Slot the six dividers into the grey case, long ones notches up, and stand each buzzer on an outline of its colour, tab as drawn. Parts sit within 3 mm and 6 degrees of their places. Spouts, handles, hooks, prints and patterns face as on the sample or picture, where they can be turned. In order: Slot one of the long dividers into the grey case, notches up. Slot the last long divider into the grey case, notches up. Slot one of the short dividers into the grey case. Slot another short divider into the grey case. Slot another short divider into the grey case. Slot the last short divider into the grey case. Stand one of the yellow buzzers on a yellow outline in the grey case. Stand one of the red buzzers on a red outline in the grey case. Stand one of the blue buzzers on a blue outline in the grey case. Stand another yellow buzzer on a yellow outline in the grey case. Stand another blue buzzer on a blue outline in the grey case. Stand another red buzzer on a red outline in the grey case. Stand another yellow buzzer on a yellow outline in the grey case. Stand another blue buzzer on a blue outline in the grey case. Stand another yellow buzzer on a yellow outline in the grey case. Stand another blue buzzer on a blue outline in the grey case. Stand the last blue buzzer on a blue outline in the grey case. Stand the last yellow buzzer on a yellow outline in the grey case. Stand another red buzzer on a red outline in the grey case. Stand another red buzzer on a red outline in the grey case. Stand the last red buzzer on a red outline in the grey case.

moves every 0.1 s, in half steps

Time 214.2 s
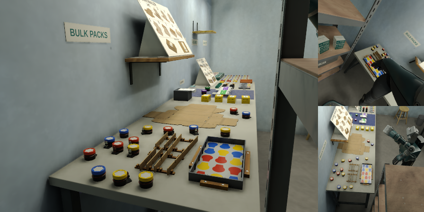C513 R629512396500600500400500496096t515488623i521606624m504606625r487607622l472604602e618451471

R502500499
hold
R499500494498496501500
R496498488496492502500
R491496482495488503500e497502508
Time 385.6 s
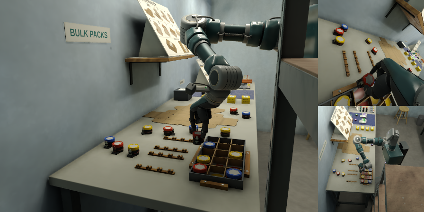C513 R533570441498600502461497592022t515521624i515572625m507544563r490542556l478542551e532485486

R539516480499498498500
R518512492
R505506498
hold
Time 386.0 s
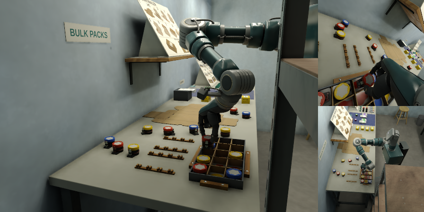C513 R538573439499600501460498592022t515521624i515572625m507544563r490542556l478542551e531488483

R501500497
hold
R501502497
R501512497
R501522497
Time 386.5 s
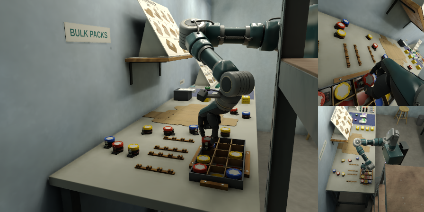C513 R538575438499600501460498592022t515521624i515572625m507544563r490542556l478542551e531488482

R499528498
R499528498
R502526499
R501524497
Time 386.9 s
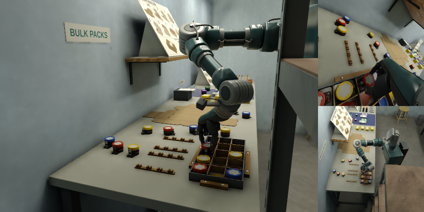C513 R538580438499600502460498592022t515521624i515572625m507544563r490542556l478542551e531492481

R501518497
R502512499
hold
hold
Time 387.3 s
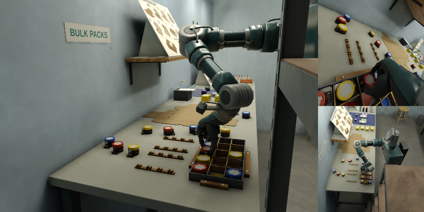C513 R538583439499600501460498592022t515521624i515572625m507544563r490542556l478542551e531494481

hold
R501498497500498500500t500505499i500495499
Rt501500500i500499500
Rt500499500i500501500
Rt500498500i500502500
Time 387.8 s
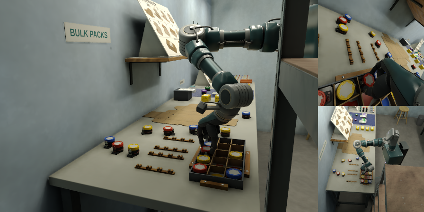C513 R538583438499600501459498591025t516519624i515573625m507544563r490542556l478542551e531494481

Ri500502500
Rt500497500i500503500
R501492497t500497500i500503500m500500502r500499501l500499501
R499480498i500503500m500499506r500499504l500499504
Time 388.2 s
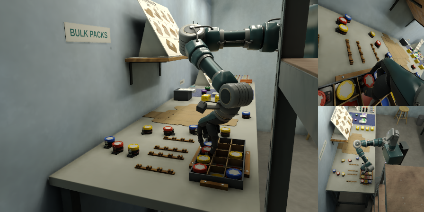C513 R538582438499600501459498591029t515517624i515576625m507544564r490542557l478541552e531494481

R487462501501502502500m500498507l500499503
R469452505501504502500m500499507r500499507l501498505
R434460510500508500500i500501500m500500505l500500503
R401478518500512500500m500501504r500499505l500501503
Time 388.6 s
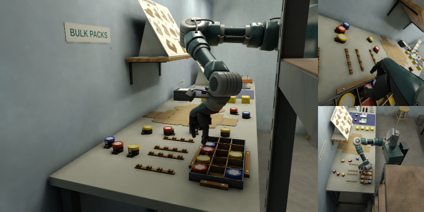C513 R528574440499600501463498593030t515516624i515578625m507543572r490540564l478540557e532487485

R378492522500514500500l500500502
R372496523500514500500l501499503
R370498524500514500500
R370500524501514502500
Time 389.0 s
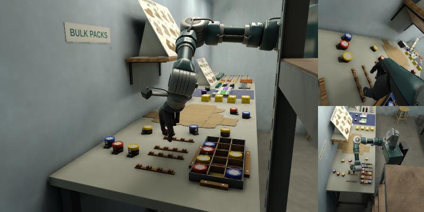C513 R501573445500600501473499596030t515516624i515578625m507544574r490540566l479539560e533486488

R372502523501514502500
R380502521501514502500
R403510518501510502500
R431518512501508502500
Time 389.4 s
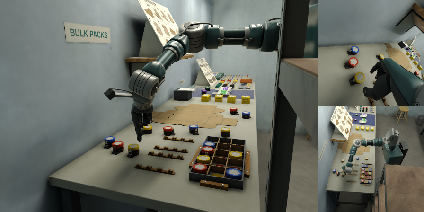C513 R477574450500600502482499598030t515516624i515578625m507544574r490540566l479539560e531491482

R463518506
R487514499
R499508498
hold
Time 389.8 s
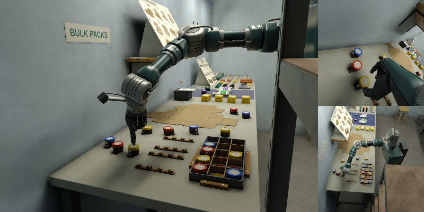C513 R474577450499600502483498599030t515516624i515578625m507544574r490540566l479539560e530494479

hold
hold
R504508498
R504516498
R502520499
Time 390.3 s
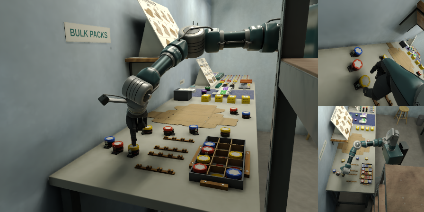C513 R474579450499600502483498599030t515516624i515578625m507544574r490540566l479539560e530495479

R502520499
R502520499501498502500
R502518499
R502512499e500522500
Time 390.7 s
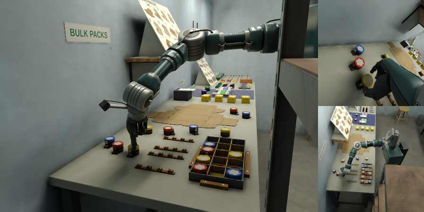C513 R474583451499600502482498598030t515516624i515578625m507544574r490540566l479539560e530498478

R501506497t499502500i500497500e501524502
R502502499500502500500t499505500i500495500
hold
R504500498500502500500t500504500i500495500
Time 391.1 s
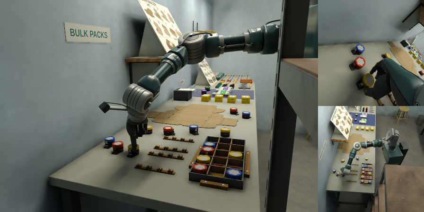C513 R474584451499600502483498599025t515519624i515574625m507544574r490540566l479539560e531501479

Rt500503500i500495500
Ri501497500
Rt501508499i501492499m500500498r500501498l500500498
R501498497t501513497i501487497m500500497r500500497
R501492497t501511498i501489498m500500497l501500497
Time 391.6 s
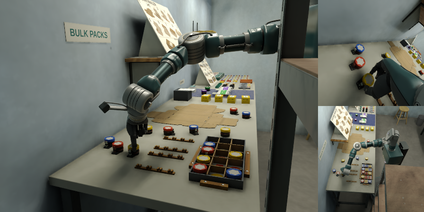C513 R474584450499600502483498599022t515521624i515572625m507544572r490540564l479539558e531501479

R501480497t501512498i502488498m500500497r500500497l501501497
R504458498t501511498i502489498m500500497r500500497
R508440494i501489498m500500497r500500497l500500498
R523440483t501510498m500500497r500500497l500500498
